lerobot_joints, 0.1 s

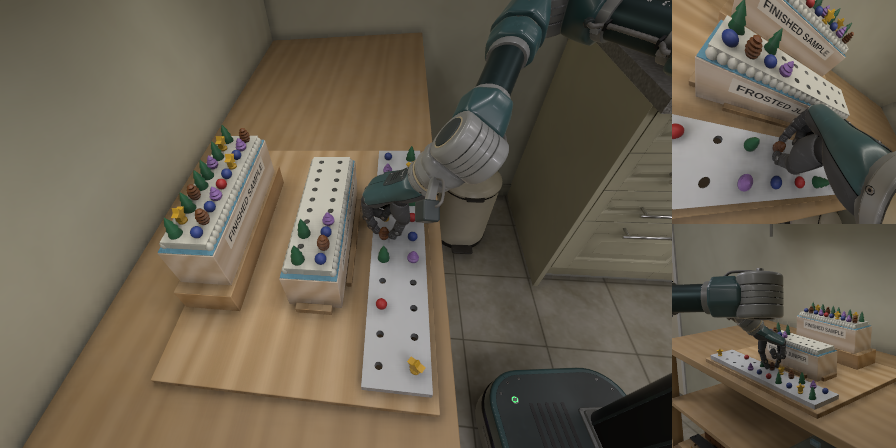R joints 100 63 -114 123 -133 77 -82, 504 -243 49, 1 0 -100, 88 -47 1, 7, tips 15 31 125, 15 62 126, 7 44 74, -10 40 66, -21 39 59. Torso joints 667. Camera 549 145 518, 7 -66 -75, -100 1 -10
{"j1.pos": 100.4, "j2.pos": 63.1, "j3.pos": -114.4, "j4.pos": 123.4, "j5.pos": -133.3, "j6.pos": 76.6, "j7.pos": -82.2, "grip.pos": 7, "thumb_x.pos": 15.2, "thumb_y.pos": 31.0, "thumb_z.pos": 124.8, "index_x.pos": 15.5, "index_y.pos": 61.7, "index_z.pos": 126.2, "middle_x.pos": 6.6, "middle_y.pos": 43.8, "middle_z.pos": 74.1, "ring_x.pos": -10.1, "ring_y.pos": 40.3, "ring_z.pos": 65.7, "little_x.pos": -21.2, "little_y.pos": 39.4, "little_z.pos": 59.1, "t1.pos": 667.1}

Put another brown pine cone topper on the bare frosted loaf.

{"j1.pos": 100.4, "j2.pos": 63.1, "j3.pos": -114.4, "j4.pos": 123.4, "j5.pos": -133.3, "j6.pos": 76.6, "j7.pos": -82.2, "grip.pos": 0, "thumb_x.pos": 15.2, "thumb_y.pos": 37.0, "thumb_z.pos": 122.8, "index_x.pos": 16.5, "index_y.pos": 54.7, "index_z.pos": 124.2, "middle_x.pos": 6.6, "middle_y.pos": 43.8, "middle_z.pos": 73.1, "ring_x.pos": -10.2, "ring_y.pos": 40.5, "ring_z.pos": 65.3, "little_x.pos": -21.6, "little_y.pos": 39.4, "little_z.pos": 58.5, "t1.pos": 667.1}
